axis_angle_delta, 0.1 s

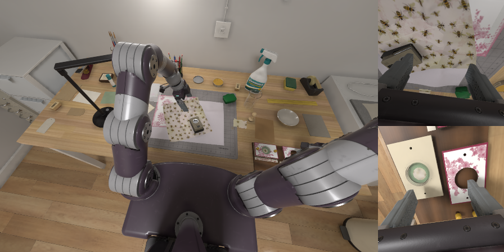R 242 -504 54, -1 1 -100, 100 -2 -1, 90. L 500 79 92, 1 -35 -94, 100 -6 3, 94. Base. Camera 8 7 689, 49 6 -87, 13 -99 0

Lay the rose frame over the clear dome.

right position: 3.2 -2.9 -0.1; rotation: -0.50 -0.87 0.03 0.3
left position: 0.0 0.0 0.0
base: 0.0 0.0 0.0
